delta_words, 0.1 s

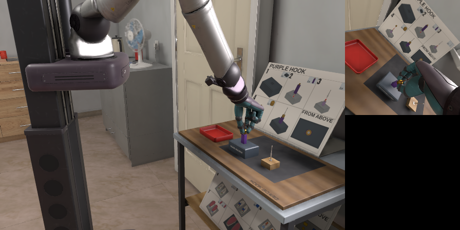R 239 362 903, 0 100 -1, 80 0 60, 6, tips 15 34 124, 24 57 126, 6 54 125, -10 43 56, -22 42 51. Base. Camera 461, -1 32 95, 100 3 0

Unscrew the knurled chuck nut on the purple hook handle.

R right 1 near 1 tipaway 1 ccw 37 close 6t501515495i498493498m500497498r500499500l501500500 B500500500
